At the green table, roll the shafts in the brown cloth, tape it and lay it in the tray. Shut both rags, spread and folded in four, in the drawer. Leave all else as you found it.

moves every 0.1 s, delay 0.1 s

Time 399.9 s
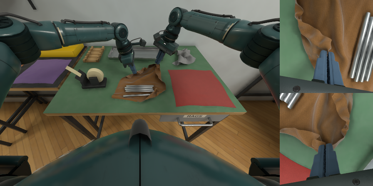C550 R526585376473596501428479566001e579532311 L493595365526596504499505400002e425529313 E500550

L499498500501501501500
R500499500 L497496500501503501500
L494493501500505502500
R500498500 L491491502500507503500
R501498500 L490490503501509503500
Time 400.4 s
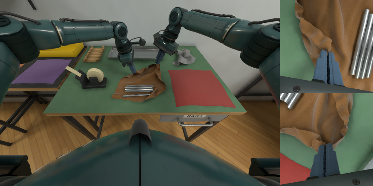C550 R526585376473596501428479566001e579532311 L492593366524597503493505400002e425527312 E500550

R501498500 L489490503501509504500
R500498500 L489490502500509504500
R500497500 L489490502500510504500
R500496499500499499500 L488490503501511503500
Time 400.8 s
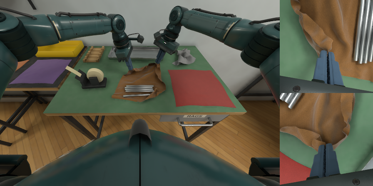C550 R526584376473596501428479566001e579531311 L487588367520598501479505402002e425526312 E500550

R500496498500498498500 L488490503502512503500
R500495498500497497500 L488491503502513503500e498494498
R500494498500497497500 L488492502502513502500e497493498
R501494498500497497500 L487492502502514502500
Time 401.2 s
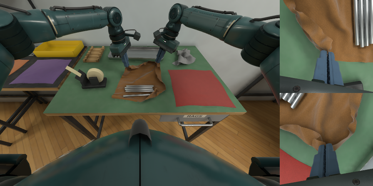C550 R526582375476597500425481564001e578529311 L482584368516599501461507408002e423524311 E500550

R501495498500496497500 L487492502503514503500
R500494497501496497500 L487492503503514503500
R500494497501497497500 L487492502502514502500
R500493497500497497500 L488491502502514502500
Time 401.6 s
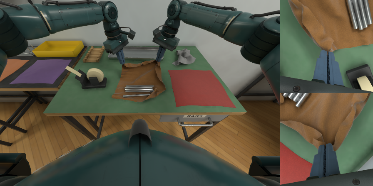C550 R526579374480598500421484560001e577528311 L476581369512599501442508419002e421523310 E500550

R500492496500496497500 L489490501503514503500
R500490494501495496500 L491489499503513503500
R501488492502495496500 L493488497502513502500
R501488492502495496500 L494487497502513502500
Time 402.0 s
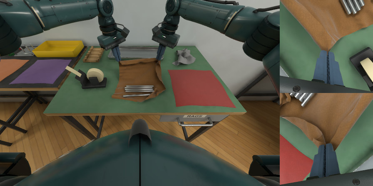C550 R526575372485599500417488555001e577525310 L472576369509600503426509433002e419521309 E500550

R501489493501496496500 L495488497503512502500e495491496
R501492495501497497500 L495492498502509502500
R501495497501498498500 L496495499501505502500
R502498499
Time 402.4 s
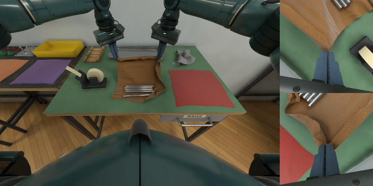C549 R526571369490599501414490550001e578522310 L470572368508600505417509446002e417518308 E500550

L499499500
hold
hold
hold
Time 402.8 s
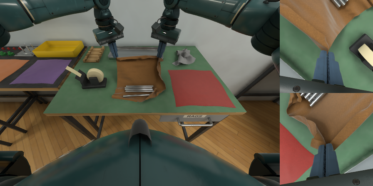C550 R526571369490599501413491549001e578522310 L470572368507600505416509446002e417518308 E500550

hold
hold
hold
hold
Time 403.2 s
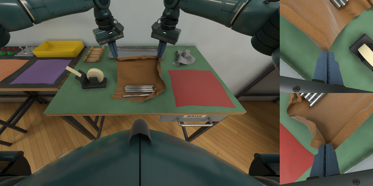C550 R526571369490599501413491549001e578522310 L470571368507600505416509446002e417518308 E500550

hold
hold
hold
hold
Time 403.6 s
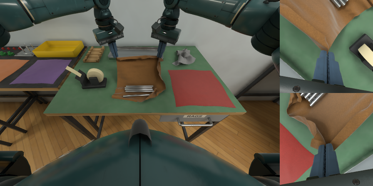C550 R526571369490599501413491549001e578522310 L470571368507600505416509446002e417518308 E500550

hold
hold
hold
hold
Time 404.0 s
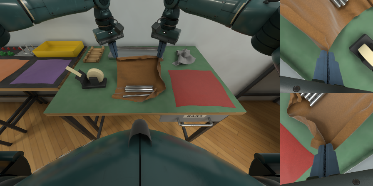C550 R526571369490599501413491549001e578522310 L470571368507600505416509446002e417518308 E500550

hold
hold
hold
hold
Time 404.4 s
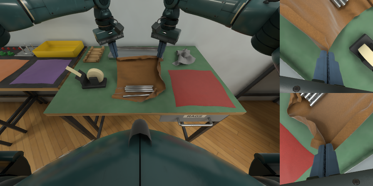C550 R526571369490599501413491549001e578522310 L470571368507600505416509446002e417518308 E500550

hold
hold
hold
hold
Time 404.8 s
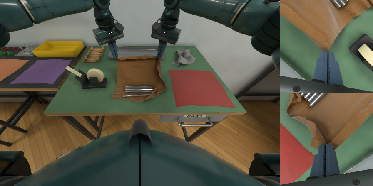C550 R526571369490599501413491549001e578522310 L470571368507600505416509446002e417518308 E500550

hold
hold
hold
hold
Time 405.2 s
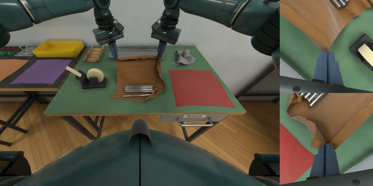C550 R526571369490599501413491549001e578522310 L470571368507600505416509446002e417518308 E500550

R501502502501500499500 L498503502501500501500
R501505505503500498500 L498505504503500501500
R502509508506501497500 L498509508505499501500
R502511511508501497500 L498511512507499502500
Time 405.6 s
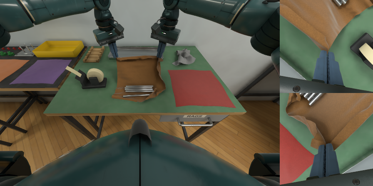C550 R526572370492600504413491548001e578522310 L470573369507599508416510447002e417519308 E500550

R502513513510501497500e502498499 L499513514508499503500
R503514514511502496500e502499499 L499514515509499503500
R503513514511502496500e502502500 L498515515509499503500
R502514514511501496500e501504501 L498514514509499503500
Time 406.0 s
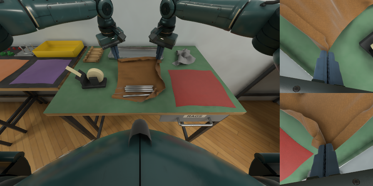C550 R526577375496598519413488548001e578522310 L470578375503598520416514448002e417520309 E500550

R502515514511501497500e501503501 L498515514510500503500
R502515513510501497500 L498515513510500503500
R503515512510500498500 L498516512509501502500
R502515512510499499500 L498516512509502502500
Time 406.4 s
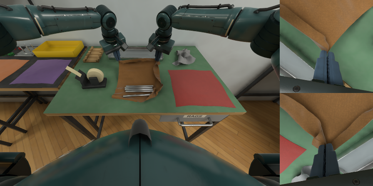C550 R526583381501594533413484546001e579524310 L470584381500594534415518451002e417523309 E500550

R503516512510500499500 L498516512510502501500
R502516511510500499500 L498516511510502501500e498503500
R502516510510500499500 L498516511510502502500
R503516511510500499500 L499515511510502502500
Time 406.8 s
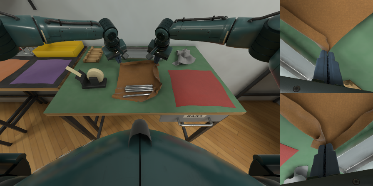C550 R526590385501589546412479542001e580527310 L470591385501588547413523457002e417524309 E500550

R503516510509500499500 L499517509509501501500
R503517509508500500500 L498517509508500501500
R503516507508500500500 L498518508506500501500
R503516506506500499500 L499516506505500501500
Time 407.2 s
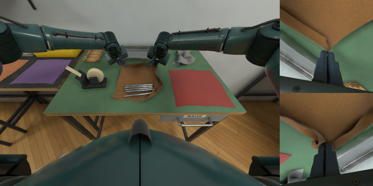C550 R526596389501582557411474538001e580531311 L470597389501582557411527463002e417528310 E500550

R503512505504501500500e498503501 L498513504504499500500
R503508504503501500500e498501501 L498508503503499500500
L498504502
hold
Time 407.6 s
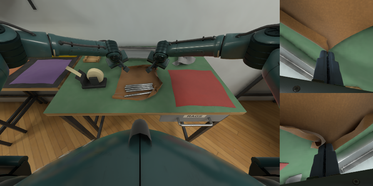C550 R526601390501579561411472536001e580532311 L470602391501579561411529464002e417531311 E500550

L498502500
hold
hold
R500500500500500500500
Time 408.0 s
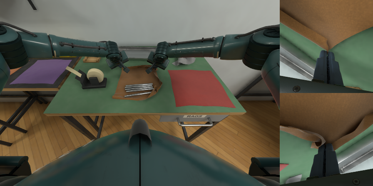C550 R526601390500579561411472536001e580532311 L470602391501579561411529464002e417531311 E500550

hold
hold
hold
R503501501500501500510
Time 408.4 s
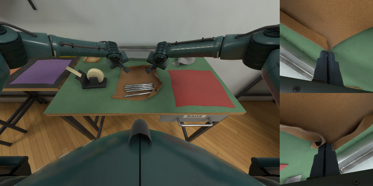C550 R526601390500579561411472536001e580532311 L470602391501579561411529464002e417531311 E500550

R504502502500502499508 L499501500500499500508
L500502500
R499502500501501500508 L501502500500500500510
R499502500 L502502500
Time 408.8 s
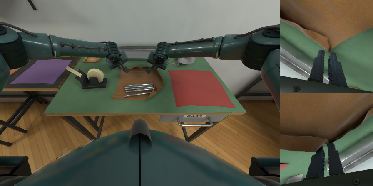C550 R527601390502579562411473538012e580533311 L470602391500579561411529464017e417531311 E500550

R499502500500500500508 L502502500500500500503
R499502500
hold
hold
